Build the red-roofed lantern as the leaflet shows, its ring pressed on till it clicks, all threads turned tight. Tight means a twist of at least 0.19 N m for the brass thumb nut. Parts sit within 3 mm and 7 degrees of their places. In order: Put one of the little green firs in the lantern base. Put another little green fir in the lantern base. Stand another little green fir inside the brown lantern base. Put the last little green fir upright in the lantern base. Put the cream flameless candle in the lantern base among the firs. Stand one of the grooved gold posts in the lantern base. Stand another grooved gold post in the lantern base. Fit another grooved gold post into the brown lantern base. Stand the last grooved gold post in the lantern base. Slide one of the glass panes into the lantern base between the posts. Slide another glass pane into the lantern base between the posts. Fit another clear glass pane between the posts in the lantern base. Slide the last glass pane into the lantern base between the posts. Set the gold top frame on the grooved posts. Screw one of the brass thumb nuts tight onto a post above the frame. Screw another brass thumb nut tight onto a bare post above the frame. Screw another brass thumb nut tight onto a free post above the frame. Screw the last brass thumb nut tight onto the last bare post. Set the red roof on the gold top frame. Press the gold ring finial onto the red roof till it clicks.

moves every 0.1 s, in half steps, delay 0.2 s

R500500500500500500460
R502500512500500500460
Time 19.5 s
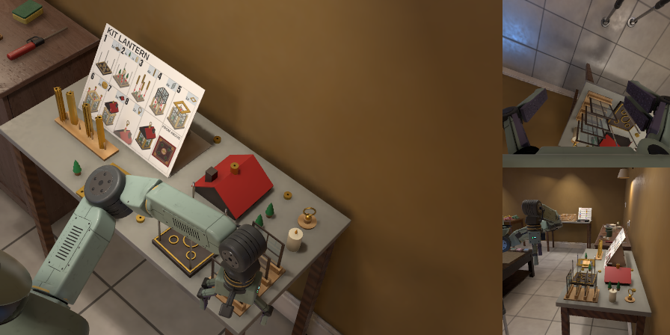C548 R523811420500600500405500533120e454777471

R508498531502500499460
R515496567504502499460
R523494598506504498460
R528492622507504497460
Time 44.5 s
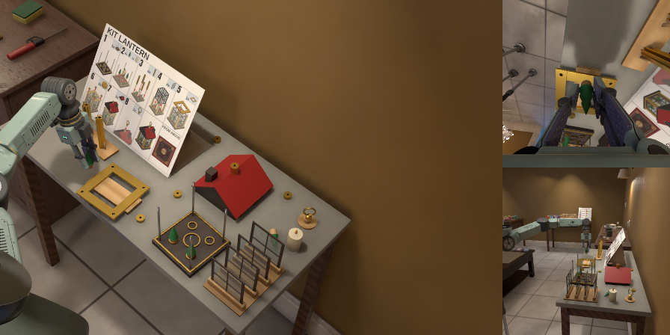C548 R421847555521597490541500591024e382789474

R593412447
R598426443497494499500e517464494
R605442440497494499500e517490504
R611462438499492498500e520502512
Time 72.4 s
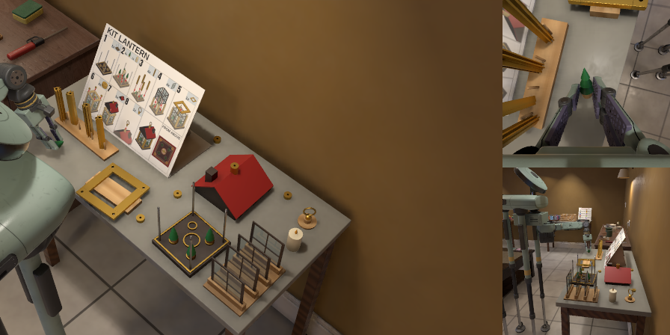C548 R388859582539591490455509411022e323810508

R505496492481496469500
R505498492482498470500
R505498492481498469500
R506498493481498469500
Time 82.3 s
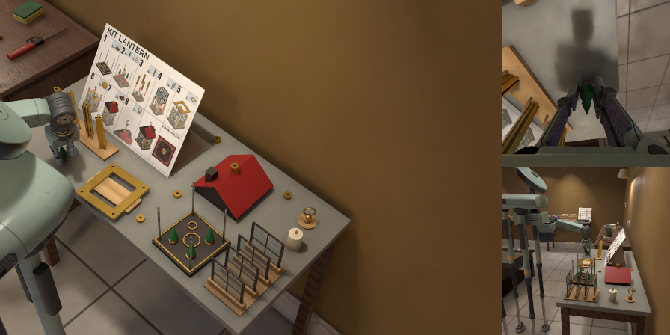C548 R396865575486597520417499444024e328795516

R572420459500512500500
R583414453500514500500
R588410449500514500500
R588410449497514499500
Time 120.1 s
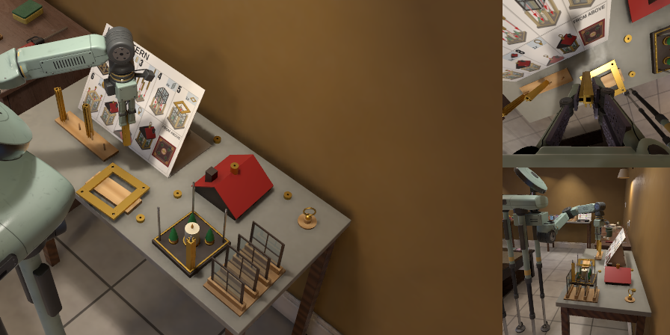C548 R448814567499600500544501410019e362772542

R593444419499488498500e589484530
R596452416500486500500e597478523
R601464412500486500500e608488525
R603472411500484500500e614488518
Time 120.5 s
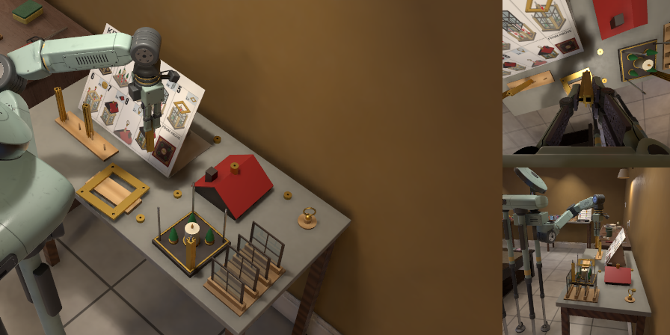C548 R467801550499600500552500415019e378765546

R602484409499486498500e618500517
R604492408499486498500e620498505
R604498408499486498500e629506500
R604500408499484498500e623496485
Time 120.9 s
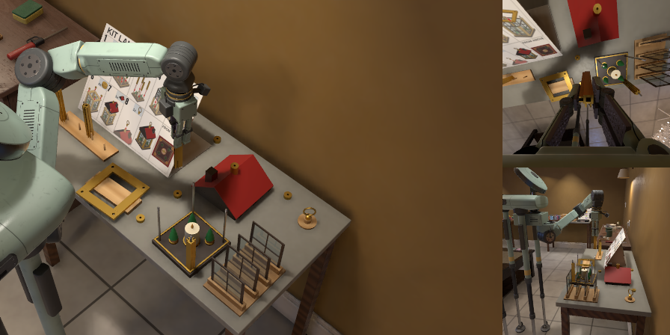C548 R488796532499600500561501421019e401763550

R601502412499484498500e623506480
R593502419499486498500e612506474
R574506437499490498500e584506474
R550510457499494498500
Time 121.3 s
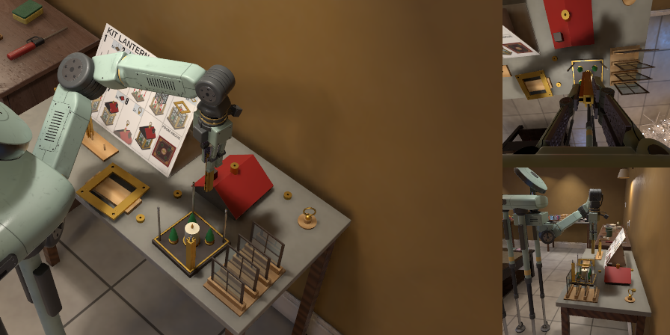C548 R508796513499600500569501428019e427763548

R526518477499496498500
R510524494
R503520501
hold
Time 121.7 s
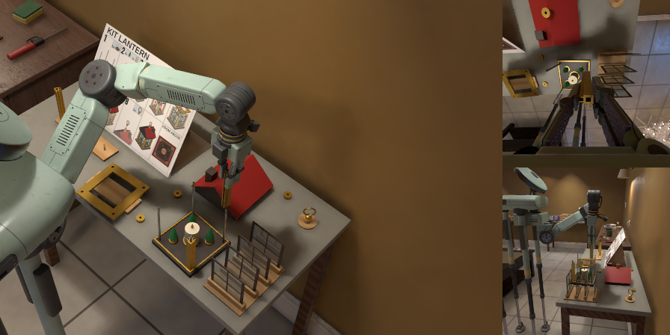C548 R517799505499600500572500431019e440764543

hold
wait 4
R500502500
R500504500
R498508501
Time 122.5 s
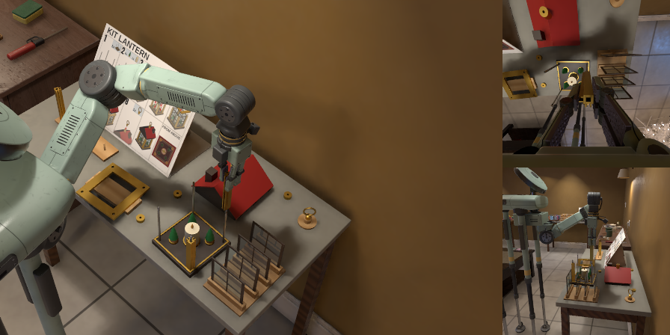C548 R518800505500600499572500431019e440765544

R499510503
R499512503
R500510500
R500510500
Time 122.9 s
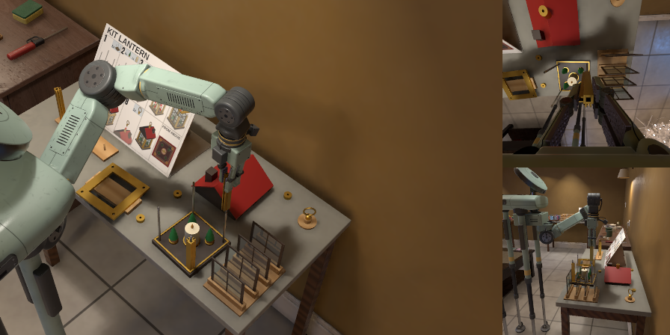C548 R517802505500600500572500431019e440765544

R500510500
R500512500
R500512500
R500510500
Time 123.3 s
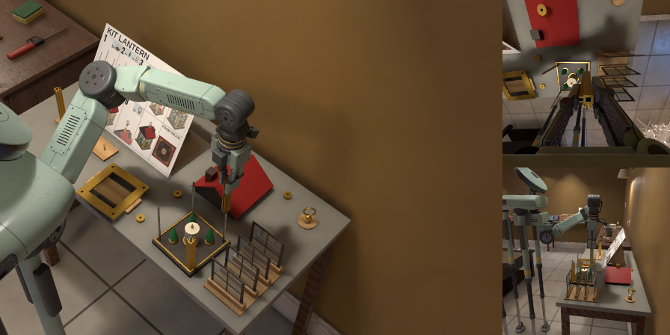C548 R518804505500600499572500431019e440766545

R500510500
R500510500
R500508500
R500500500
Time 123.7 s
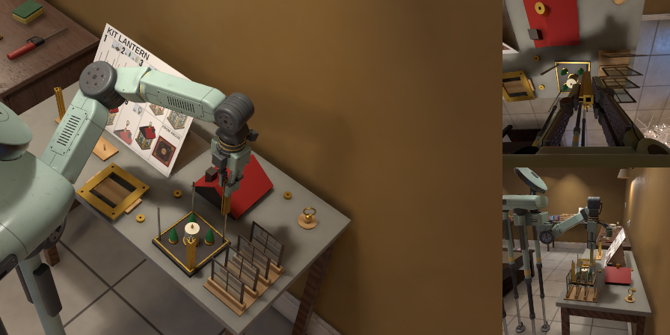C548 R517807505499600499572500431019e439767545

hold
hold
hold
hold
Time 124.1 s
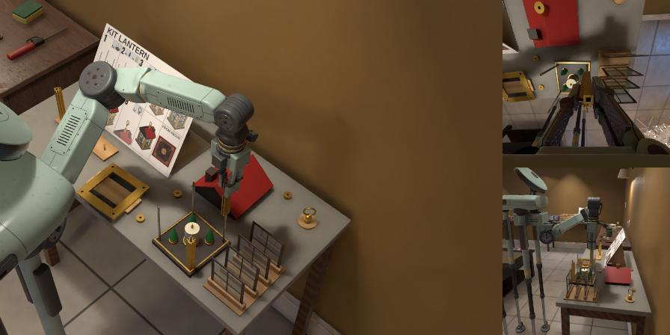C548 R517807505500600499572500431019e439767546

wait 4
R499500498
hold
hold
R503500501
hold
R501500502
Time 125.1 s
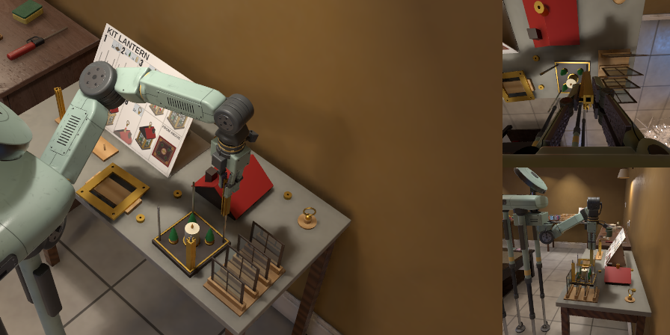C548 R517807505500600499572500431019e439767545

R498500501
R496500501
R497500499
R499500498
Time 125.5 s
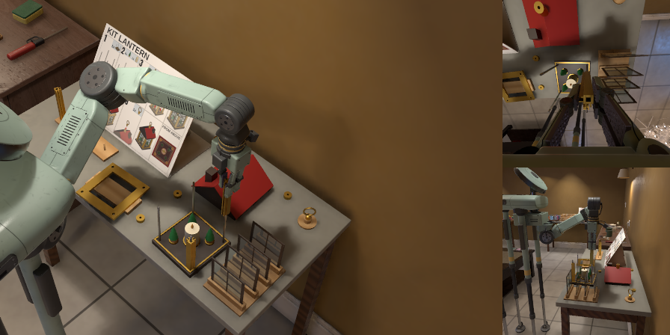C548 R518807505499600499572500431019e439767546

R501502497
R502506499
hold
hold
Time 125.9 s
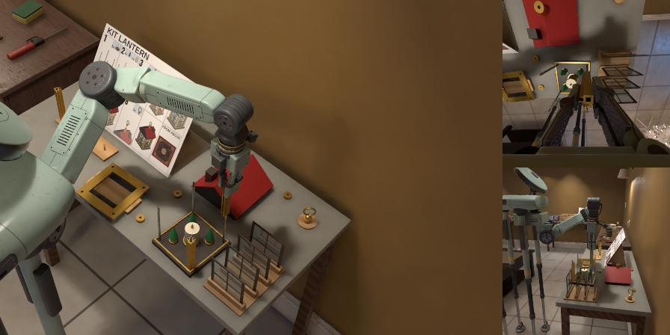C548 R517807505500600500572500431019e439767546

hold
R499516503
R499534503
R499550503500498500500
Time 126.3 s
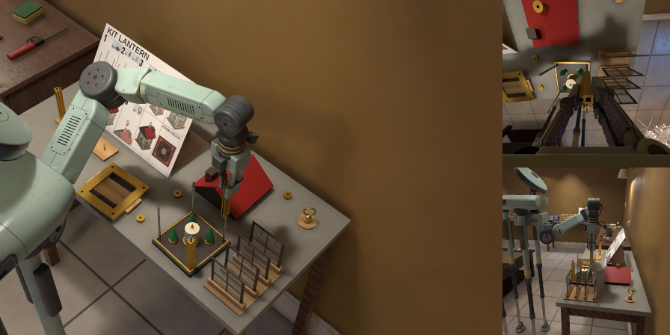C548 R518808505500600499572500431019e439768546

R500558500
R500568500
R500578500
R501582502
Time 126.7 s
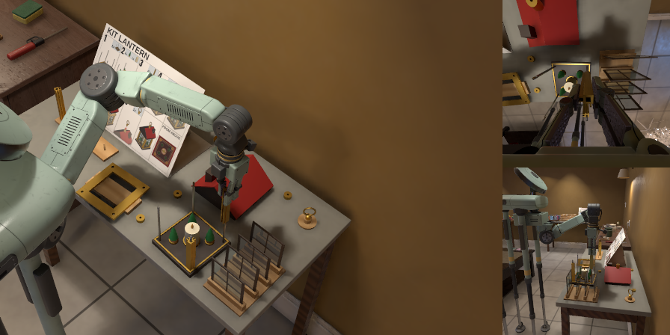C548 R517817506500600499573500432019e439771548

R499580503
R499564503
R499544503
R499528503
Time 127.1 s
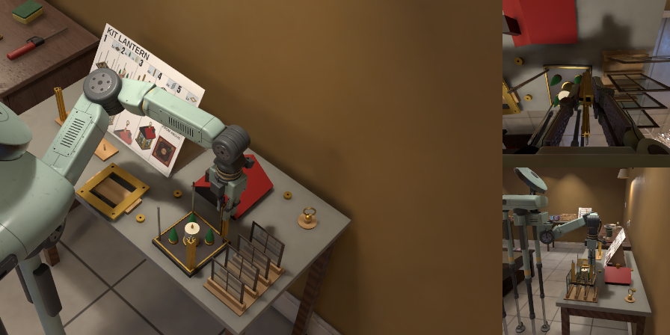C548 R517834505500600499573500431019e439778551

R499518503
R499510503
hold
hold
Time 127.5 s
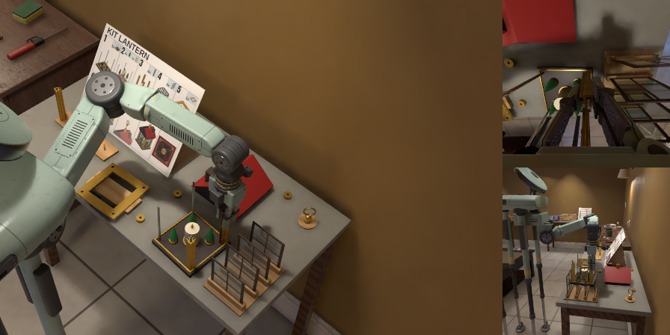C548 R517841505500600499573500431019e440781552

R500500500
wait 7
R500500500500500500511
hold
hold
hold
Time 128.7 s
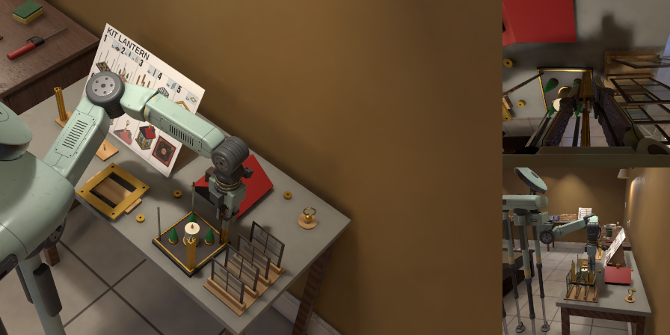C548 R517841505500600500573500431019e440781552

hold
hold
hold
hold
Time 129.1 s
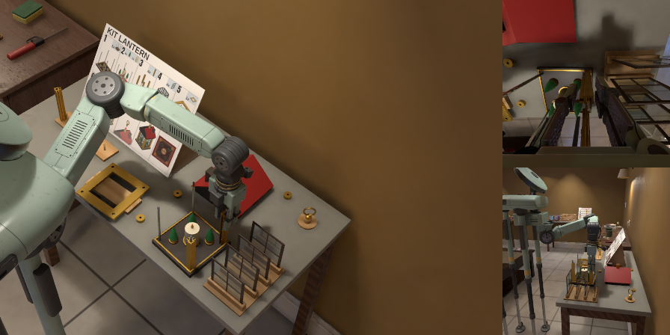C548 R517841505500600500573500431030e440781552

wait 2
R500482500
R499460503
R499436503
R496424506500502500512
R481430518500508500500
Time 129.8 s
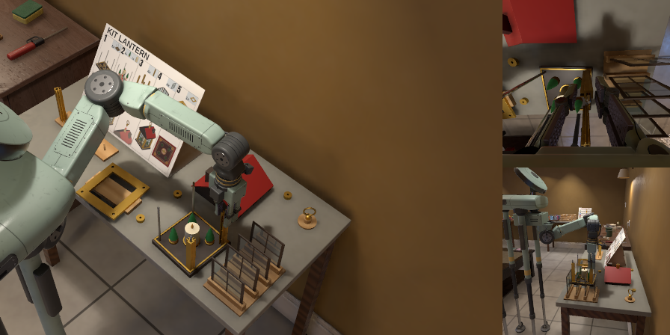C548 R517836506500600500573500431030e439779551

R460446535500516500500
R435460555500526500500
R416466571501536502500
R404476580501540502500e396526531
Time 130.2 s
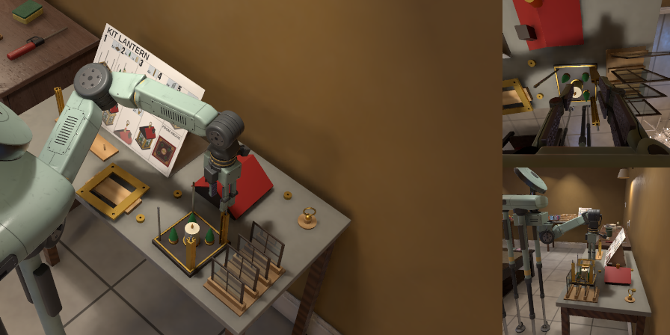C548 R512823510500600499567499426042e434774551

R399486584501542502500e396540530
R402496585500542500500e389530517
R399500588501544502500e379514504
R399500584501542502500e383506492
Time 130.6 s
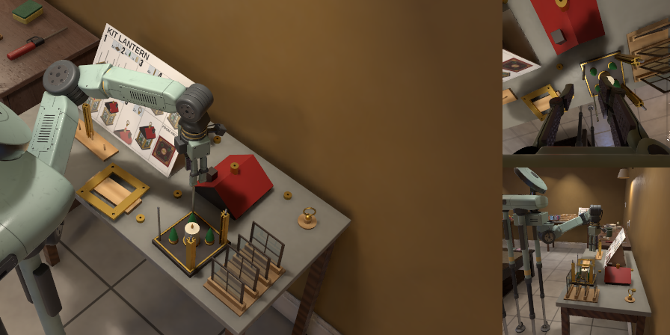C548 R493818527500600500544500410042e414778557

R398500585501542502500e384504483
R400500586499542503500e383492470
R400500586501544502500e392494465
R401500583501544502500e403492460
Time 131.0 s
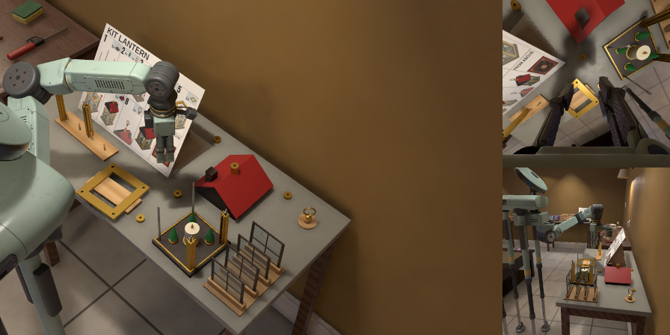C548 R472818544500600500515500401042e389781557

R401500583500542500500e413504463
R400500586500542500500e420500458
R398502586501544502500e429506461
R401502583501544502500e441494458
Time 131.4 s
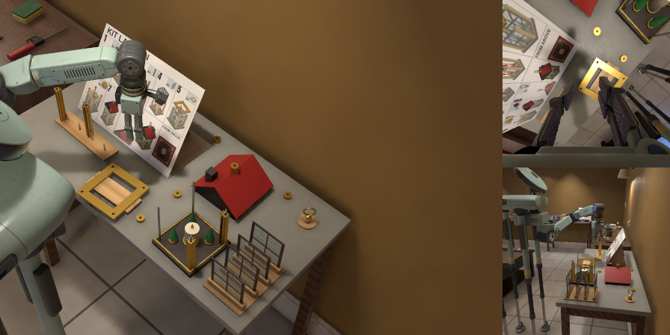C548 R452818562500600499485499401042e368780549

R402500585501544502500e449496462
R402500585502542499500e458490463
R402500585502542499500e466502472
R402500585503542501500e475512484
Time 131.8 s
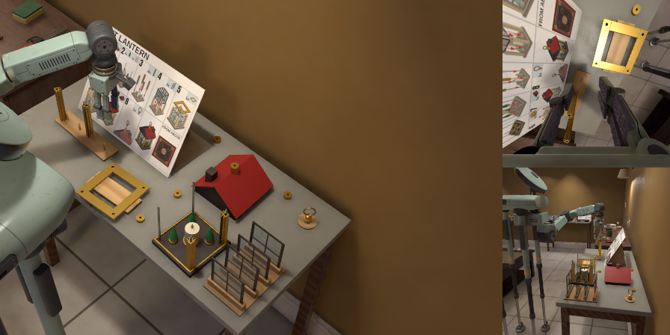C548 R431818579500600499456499410042e355780541

R402502585501544502500e483498485
R403506582501544502500e489496489
R399510584503542501500e492508495
R405524582503540501500
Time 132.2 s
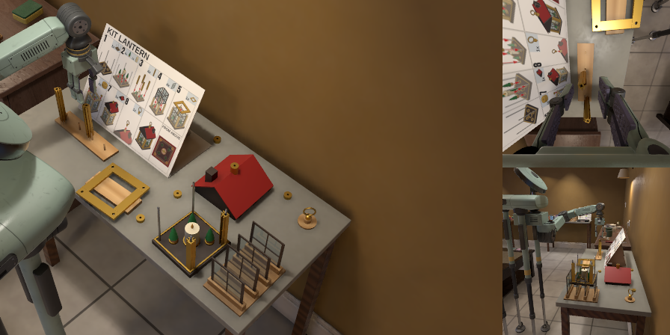C548 R411819596500600499432499427042e349781536

R416536575501538502500
R431542561501532502500
R453538544503522501500
R475536525503512501500
